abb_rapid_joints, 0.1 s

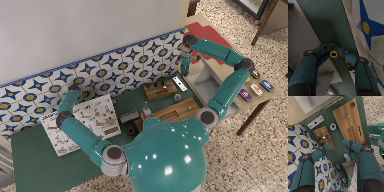R joints 112 91 -83 109 -66 96 65, 393 -329 348, 1 1 -100, -92 38 0, 28, tips 0 -23 145, 12 22 146, -12 22 146. L joints 87 49 -98 57 -74 68 -5, 575 313 48, -4 3 -100, 89 -46 -5, 6, tips 0 11 144, 12 -12 146, -12 -12 146. Torso joints 482. Base. Camera -308 235 1336, 52 -23 -82, -41 -91 -1
T_ROB_R: MoveAbsJ [111.8,91.1,-83.3,109.0,-66.1,95.6,64.8], vmax, fine, tool0;
T_ROB_R: g_MoveTo 28.2;
T_ROB_R: Set_thumb [0.0,-22.9,145.3];
T_ROB_R: Set_index [11.5,22.3,146.3];
T_ROB_R: Set_middle [-11.5,22.5,146.4];
T_ROB_L: MoveAbsJ [87.1,49.5,-98.4,56.9,-74.4,68.4,-5.3], vmax, fine, tool0;
T_ROB_L: g_MoveTo 5.8;
T_ROB_L: Set_thumb [0.0,10.9,144.0];
T_ROB_L: Set_index [11.5,-11.7,145.6];
T_ROB_L: Set_middle [-11.5,-12.3,145.7];
Set_torso [481.6];
Set_base [0.0,0.0,0.0];

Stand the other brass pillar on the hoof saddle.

T_ROB_R: MoveAbsJ [111.8,91.2,-83.3,109.1,-66.1,95.6,64.8], vmax, fine, tool0;
T_ROB_R: g_MoveTo 28.0;
T_ROB_R: Set_thumb [0.0,-23.0,145.3];
T_ROB_R: Set_index [11.5,22.1,146.2];
T_ROB_R: Set_middle [-11.5,22.4,146.3];
T_ROB_L: MoveAbsJ [88.9,51.1,-98.1,59.0,-74.3,69.9,-4.5], vmax, fine, tool0;
T_ROB_L: g_MoveTo 0.0;
T_ROB_L: Set_thumb [0.0,-0.3,138.9];
T_ROB_L: Set_index [11.5,-3.3,142.5];
T_ROB_L: Set_middle [-11.5,-1.8,141.6];
Set_base [-0.1,0.1,0.0];
